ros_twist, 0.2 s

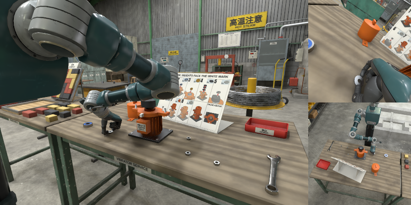R 405 143 848, 0 14 -99, 100 1 0, 14, tips 17 27 107, 17 67 108, 7 45 63, -10 43 56, -22 41 51. Base. Camera -140 -499 1190, 81 54 -23, 55 -83 -4

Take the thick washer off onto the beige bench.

twist: {linear: {x: 0.000, y: 0.000, z: 0.000}, angular: {x: 0.00, y: 0.00, z: 0.00}}
gripper: {position: 0.015}
thumb: {thumb_x: 0.000, thumb_y: -0.021, thumb_z: 0.003}
index: {index_x: -0.001, index_y: 0.019, index_z: 0.003}
middle: {middle_x: 0.000, middle_y: 0.000, middle_z: 0.000}
ring: {ring_x: 0.000, ring_y: 0.000, ring_z: 0.000}
little: {little_x: 0.000, little_y: 0.000, little_z: 0.000}
cmd_vel: {linear: {x: 0.000, y: 0.000}, angular: {z: 0.00}}
